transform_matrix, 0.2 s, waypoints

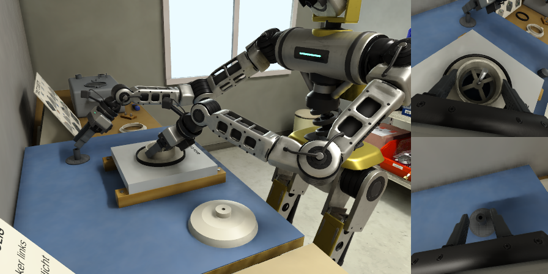R 679 -407 64, 74 -5 -67, -6 -100 0, 44. L 482 -179 88, 34 -68 -65, -90 -44 -1, 85. Base. Camera 778 603 457, -46 -81 -37, -87 49 1
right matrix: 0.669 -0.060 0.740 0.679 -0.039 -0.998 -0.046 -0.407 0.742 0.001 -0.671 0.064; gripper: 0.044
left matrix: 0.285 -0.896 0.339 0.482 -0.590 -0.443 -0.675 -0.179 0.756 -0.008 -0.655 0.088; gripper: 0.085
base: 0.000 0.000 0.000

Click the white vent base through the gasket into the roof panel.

right matrix: 0.672 -0.052 0.739 0.679 -0.032 -0.999 -0.041 -0.407 0.740 0.004 -0.673 0.064
left gripper: 0.110
